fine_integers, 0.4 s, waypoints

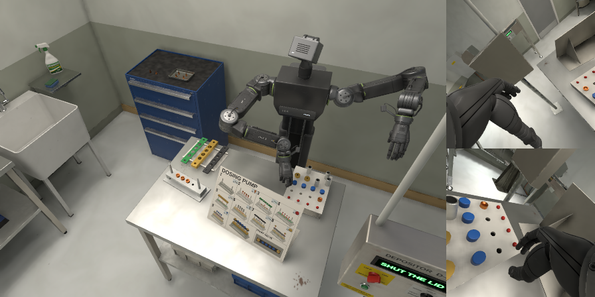R 455 32 1011, -1 -1 -100, 90 44 -1, 32, tips 12 17 104, 20 62 105, 5 62 105, -8 34 55, -18 33 50. L 392 414 1302, 0 0 -100, -100 0 0, 81, tips 13 10 103, 18 -89 104, 3 -90 105, -11 -90 102, -24 -88 86. Base. Camera 1384 92 2197, -64 -27 -72, -34 94 -5
45498,3199,101083,-16678,-26616,199,3158,1225,1747,10421,2018,6171,10487,500,6159,10514,-799,3419,5509,-1808,3294,4979,39155,41381,130233,22203,-22197,-18,8060,1263,1036,10329,1774,-8906,10425,331,-8956,10524,-1055,-9011,10210,-2365,-8790,8573,0,0,0

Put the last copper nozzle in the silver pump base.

47769,19222,99796,-15928,-27064,80,3167,1237,1741,10423,2016,6176,10485,497,6163,10511,-802,3448,5513,-1795,3295,4984,39158,41368,130238,22196,-22196,-17,8060,1263,1037,10329,1774,-8906,10425,331,-8956,10524,-1056,-9011,10210,-2365,-8789,8573,-12,-10,0
